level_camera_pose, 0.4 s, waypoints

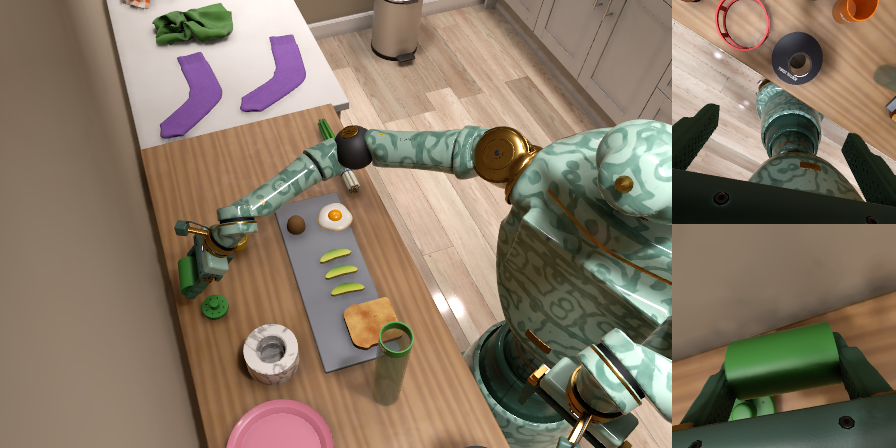R -315 1130 675, -59 79 -17, -25 2 97, 74. L 319 832 255, 0 100 0, -65 0 76, 110. Base. Camera 1196, 1 81 59, 100 -1 0
R421782419441579483475502597074 L580708314500600500435500576110 B500500500

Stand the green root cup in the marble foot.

R450781421448579468450502587070
